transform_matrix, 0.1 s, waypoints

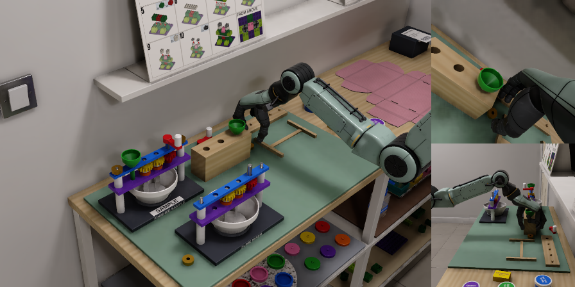R 691 -144 70, 3 -1 -100, 96 -29 3, 50, tips 19 22 149, 31 90 150, 8 91 150, -13 48 80. Base. Camera 115 1134 1000, 39 -72 -57, -87 -49 3
matrix: 0.288 0.957 0.029 0.691 0.958 -0.288 -0.014 -0.144 -0.005 0.032 -0.999 0.070; gripper: 0.050; thumb: 0.019 0.022 0.149; index: 0.031 0.090 0.150; middle: 0.008 0.091 0.150; ring: -0.013 0.048 0.080
base: 0.000 0.000 0.000

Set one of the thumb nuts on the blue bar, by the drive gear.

matrix: 0.292 0.956 0.029 0.691 0.956 -0.292 -0.010 -0.144 -0.001 0.031 -1.000 0.068; gripper: 0.048; thumb: 0.019 0.024 0.149; index: 0.031 0.088 0.150; middle: 0.008 0.089 0.150; ring: -0.013 0.048 0.079
